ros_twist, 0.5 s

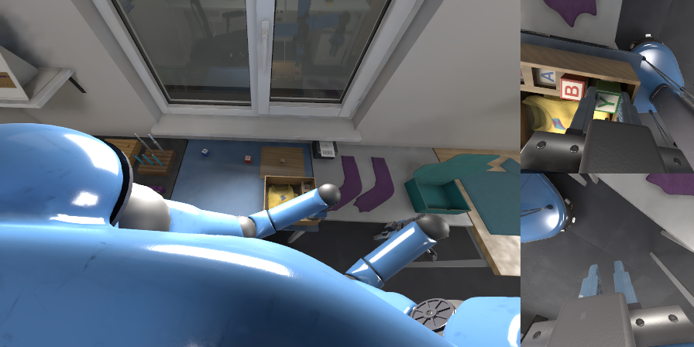R 363 -423 121, 0 0 -100, 87 -50 0, 22. L 379 -128 93, 0 0 -100, -96 -28 0, 33. Base. Camera 92 21 874, 45 16 -88, 33 -94 0

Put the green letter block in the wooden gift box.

right_twist: {linear: {x: 0.000, y: 0.000, z: 0.000}, angular: {x: 0.00, y: 0.00, z: 0.00}}
right_gripper: {position: 0.022}
left_twist: {linear: {x: 0.000, y: -0.003, z: -0.015}, angular: {x: 0.00, y: 0.00, z: 0.00}}
left_gripper: {position: 0.025}
cmd_vel: {linear: {x: 0.000, y: 0.000}, angular: {z: 0.000}}
